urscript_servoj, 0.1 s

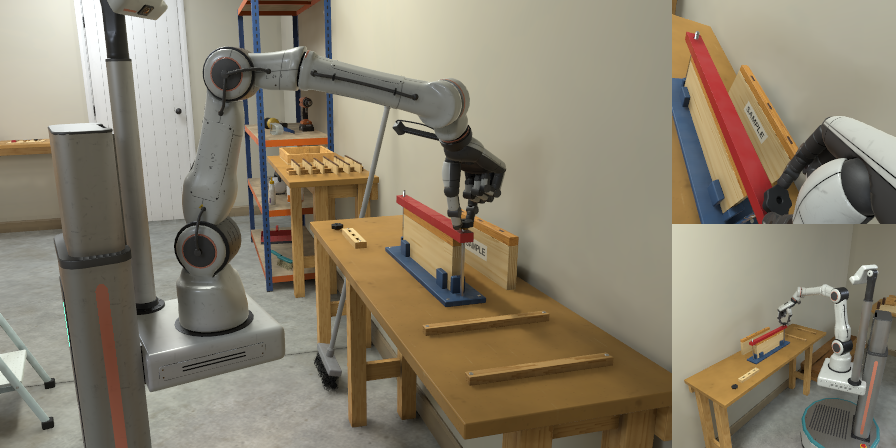R joints 34 6 98 17 67 -87, 581 -209 198, 0 0 -100, 94 34 0, 19, tips 21 38 176, 22 92 178, 9 64 89, -15 61 79, -31 60 72. Torso joints 383. Base. Camera -255 -1187 511, 45 86 -25, 88 -47 -2
servoj([0.5982, 0.1084, 1.7067, 0.2953, 1.1763, -1.5213])
rq_move(219)
set_thumb([0.021, 0.038, 0.176])
set_index([0.022, 0.092, 0.178])
set_middle([0.009, 0.064, 0.089])
set_ring([-0.015, 0.061, 0.079])
set_little([-0.031, 0.060, 0.072])
set_torso([0.383])
set_base([0.000, 0.000, 0.0000])

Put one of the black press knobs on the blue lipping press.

servoj([0.5979, 0.1079, 1.7076, 0.2955, 1.1765, -1.5207])
rq_move(248)
set_thumb([0.023, 0.053, 0.172])
set_index([0.024, 0.077, 0.174])
set_middle([0.009, 0.063, 0.089])
set_ring([-0.015, 0.062, 0.079])
